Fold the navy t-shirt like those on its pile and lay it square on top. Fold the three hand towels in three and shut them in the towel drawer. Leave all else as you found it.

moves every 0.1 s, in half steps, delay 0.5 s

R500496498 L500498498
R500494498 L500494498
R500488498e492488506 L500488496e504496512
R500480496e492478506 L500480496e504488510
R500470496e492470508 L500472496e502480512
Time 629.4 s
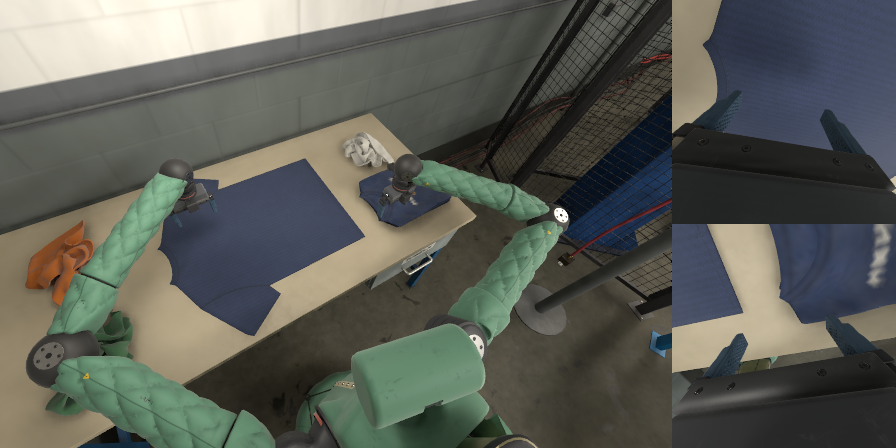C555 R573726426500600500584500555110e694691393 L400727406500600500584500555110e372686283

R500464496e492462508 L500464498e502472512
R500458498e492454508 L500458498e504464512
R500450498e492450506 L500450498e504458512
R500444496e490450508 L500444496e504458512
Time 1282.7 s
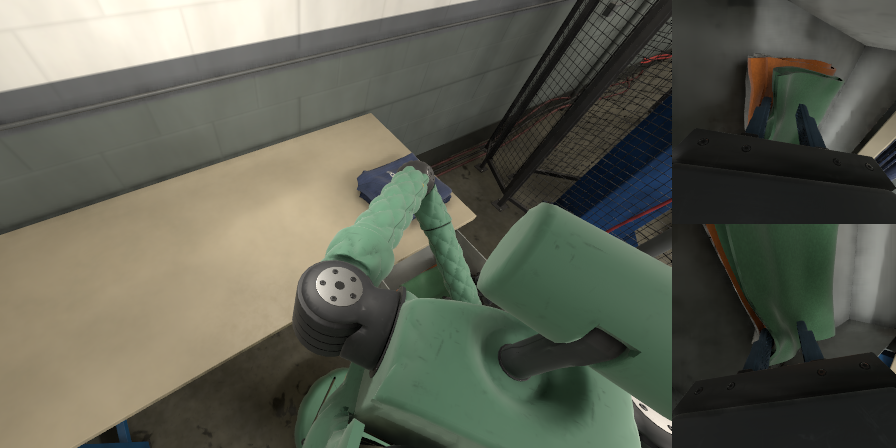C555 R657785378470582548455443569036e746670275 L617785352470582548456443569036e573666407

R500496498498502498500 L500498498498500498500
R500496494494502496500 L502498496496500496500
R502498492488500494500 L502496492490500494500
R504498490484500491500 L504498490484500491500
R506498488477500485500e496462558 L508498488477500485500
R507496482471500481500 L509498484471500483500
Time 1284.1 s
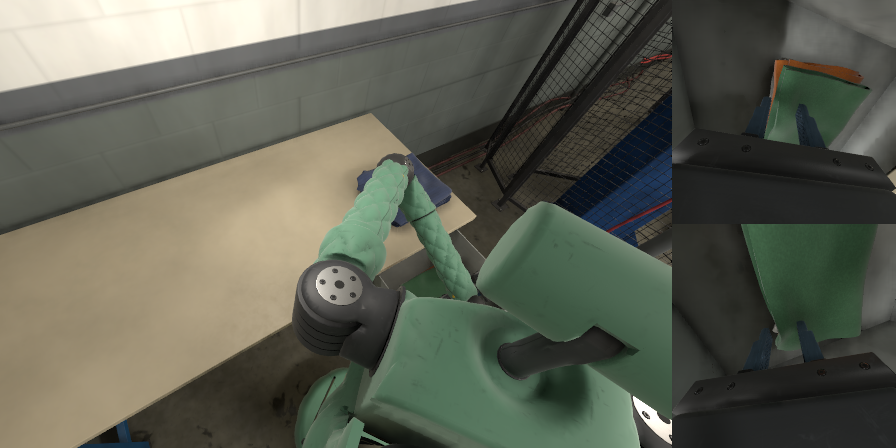C555 R661783372486596523449474582036e745658291 L621783346486596522448474581036e557667415

R496462500 L494464500
R496460502 L496462502
R496462502e502482502 L498462502
R496464500e502482502 L496464500
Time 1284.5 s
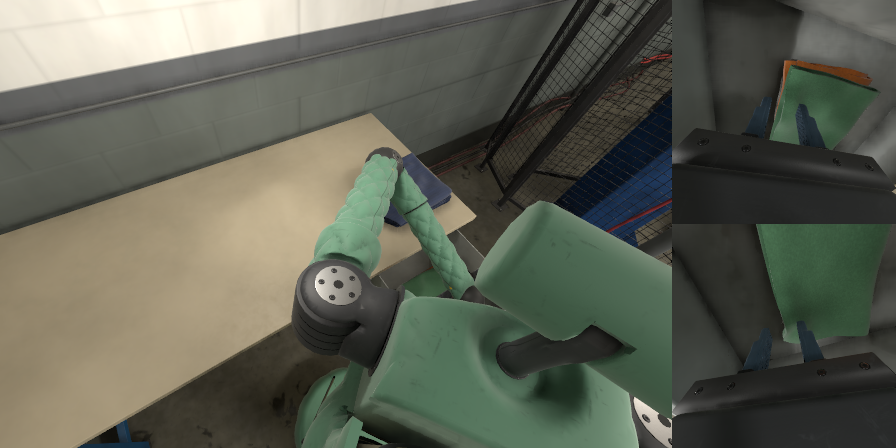C555 R661778370493599512447486584036e745653295 L622778345492599512447486584036e550664418

R496464500e502482502 L496466500
R498464502e502484500 L498466500
R498466500e502484500 L498464500
R496464500 L496464500
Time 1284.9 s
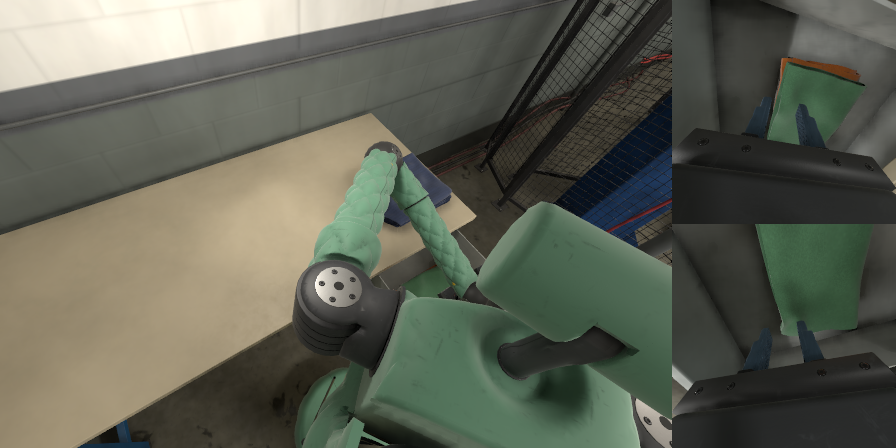C555 R661771370493599512447486584036e746649294 L622771345492599512447486584036e548660419

R494466500 L496468502e496476506
R496466502 L494466504
R496466502 L494466502
R494464502 L496466502
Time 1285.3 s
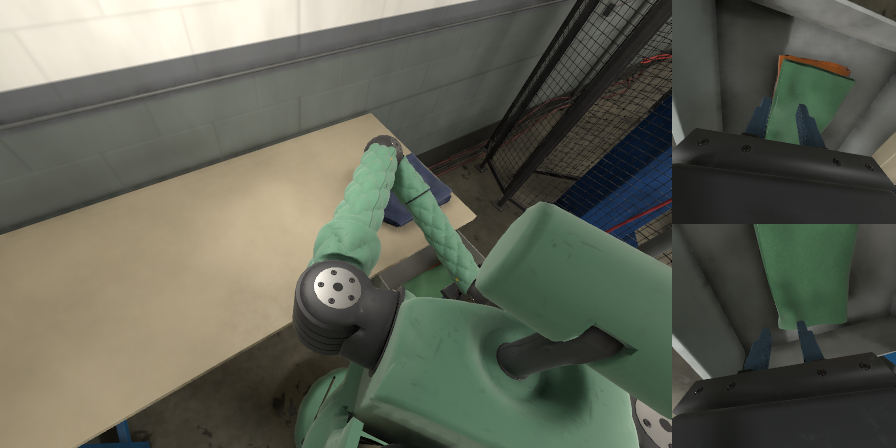C555 R661764371493599512447486584036e747645293 L621764346492599512447486584036e548655421

R494466502 L496466502
R496466502 L496466502
R496466504 L494466502
R494468504 L494470502
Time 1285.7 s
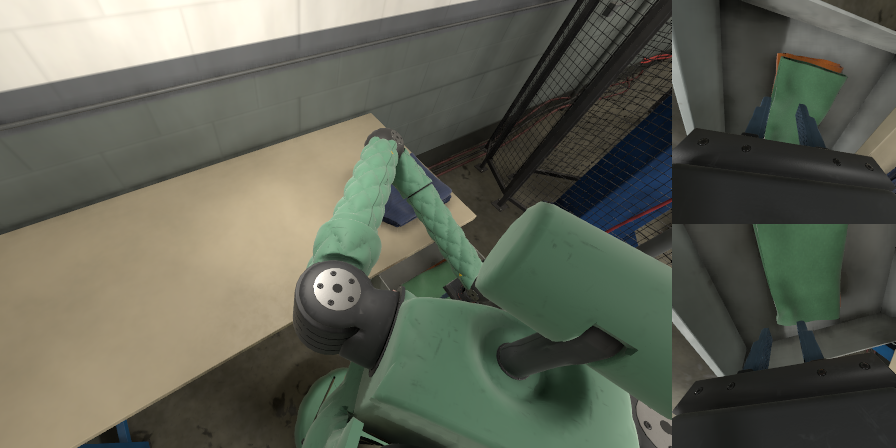C555 R661757371493599512447486584036e747641292 L621757346492599512447486584036e547650422

R494472502 L496472502
R496476500 L496474502
R496480500e498488506 L496480502e494484504
R496482502 L496484502
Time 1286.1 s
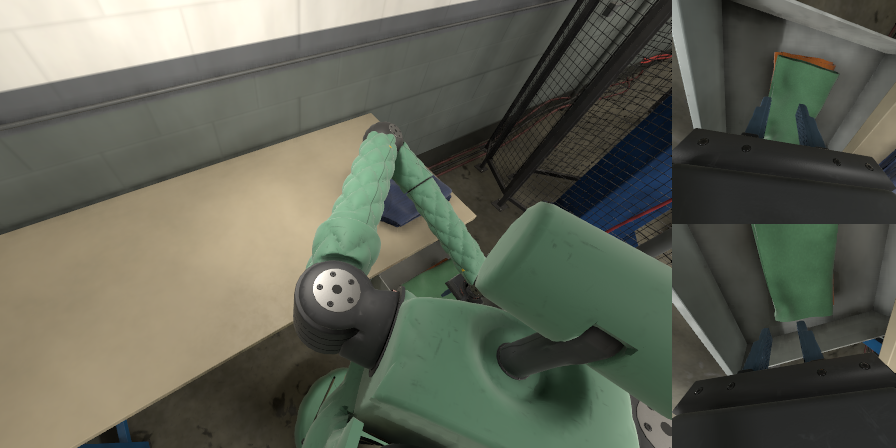C555 R660751372493599512447486584036e748638291 L621751347492599512447486584036e545645423

R496488502 L496490500
R498494500 L496492500
R498494498
R498496498
